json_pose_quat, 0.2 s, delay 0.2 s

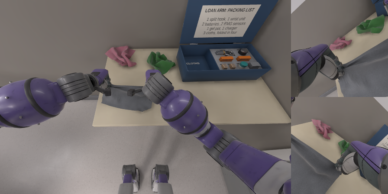R 466 -22 852, 15 0 -99, 99 -1 15, 0, tips 14 42 123, 21 47 125, 2 49 125, -12 47 122. L 469 179 853, 16 0 -99, -99 3 -16, 0, tips 15 -35 124, 21 -48 125, 3 -45 125, -13 -47 122. Base. Head 0 60. Camera 156 0 1286, 50 0 -87, 0 -100 0
{"right": {"position": [0.466, -0.022, 0.852], "rotation": [0.056, 0.709, 0.701, 0.054], "gripper": 0.000, "thumb": [0.014, 0.042, 0.123], "index": [0.021, 0.047, 0.125], "middle": [0.002, 0.049, 0.125], "ring": [-0.012, 0.047, 0.122]}, "left": {"position": [0.469, 0.179, 0.853], "rotation": [0.055, -0.694, 0.716, -0.055], "gripper": 0.000, "thumb": [0.015, -0.035, 0.124], "index": [0.021, -0.048, 0.125], "middle": [0.003, -0.045, 0.125], "ring": [-0.013, -0.047, 0.122]}, "base": [0.000, 0.000, 0.000], "head": [-0.001, 1.049]}

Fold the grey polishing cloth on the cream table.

{"right": {"position": [0.488, -0.029, 0.889], "rotation": [0.093, 0.701, 0.701, 0.093], "thumb": [0.019, 0.069, 0.109], "index": [0.019, 0.031, 0.116], "middle": [0.005, 0.040, 0.120], "ring": [-0.012, 0.048, 0.122]}, "left": {"position": [0.490, 0.172, 0.890], "rotation": [0.092, -0.690, 0.712, -0.094], "thumb": [0.018, -0.065, 0.111], "index": [0.018, -0.030, 0.115], "middle": [0.005, -0.038, 0.121]}}
